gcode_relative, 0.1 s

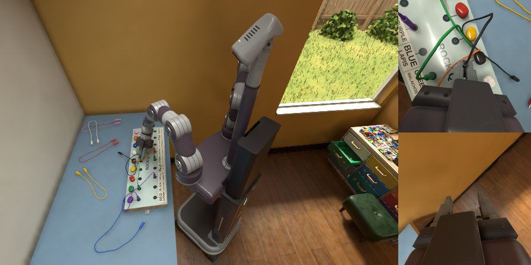R 233 -517 259, 26 -48 -84, -95 -28 -13, 60. L 426 218 65, -19 55 -81, 94 34 1, 11. Base. Camera -296 585 1043, 44 -56 -70, -76 -65 5

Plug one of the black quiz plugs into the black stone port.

T2 G91 G1 X0.0 Y0.0 Z0.0 A0.0 B0.0 C0.0 S0.3
